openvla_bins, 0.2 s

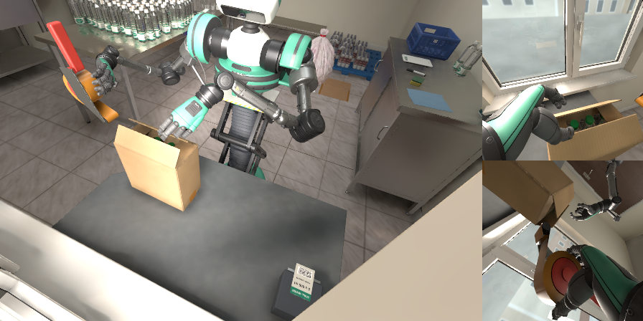R -520 -249 764, -44 61 -66, 89 37 -25, 96, tips 2 -13 121, 21 108 121, 4 106 123, -14 101 120, -30 90 108. L -219 -95 700, -62 42 66, 37 -59 72, 47, tips 15 -16 125, 24 -77 125, 7 -77 125, -10 -40 66, -21 -39 60. Base. Camera 792, 8 -69 -72

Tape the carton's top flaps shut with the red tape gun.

127 147 149 130 128 128 240 128 128 128 128 128 128 128 128 128 128 128 128 128 128 128 128 128 128 128 128 128 124 128 128 128 128 128 128 128 128 128 128 128 128 128 128 128 128 128 128
